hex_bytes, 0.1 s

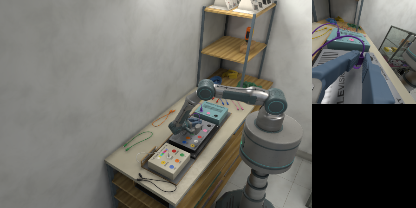R 311 1218 1591, 79 25 57, 59 0 -81, 13. Base. Camera 1325, -1 55 83, 100 2 0

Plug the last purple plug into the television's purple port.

8047FA80F800800800FFF800800800
